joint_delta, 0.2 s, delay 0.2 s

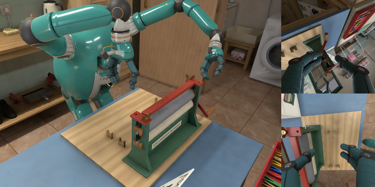R joints 140 75 -92 81 -66 102 37, 537 -279 287, 6 0 -100, -100 0 -6, 64, tips 0 -42 145, 12 39 146, -12 40 146. L joints 142 67 -138 79 -160 -41 135, 664 165 198, 37 -77 -52, 82 0 58, 34, tips 0 26 146, 12 -25 147, -12 -25 147. Torso joints 409. Base. Camera 1033 -766 671, -55 65 -53, 75 66 3

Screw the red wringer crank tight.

done
